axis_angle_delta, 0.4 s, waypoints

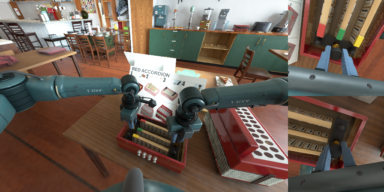R 342 -160 112, 0 0 -100, 4 -100 0, 24. L 433 22 111, 0 1 -100, -93 37 0, 24. Base. Head -4 38. Camera 115 -6 521, 78 -6 -62, -7 -100 0

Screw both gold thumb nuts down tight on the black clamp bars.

right position: 0.0 0.0 0.0; gripper: 4.0
left position: 0.1 0.0 0.0; rotation: 0.00 0.00 -1.00 0.5; gripper: 4.0
base: 0.0 0.0 0.0
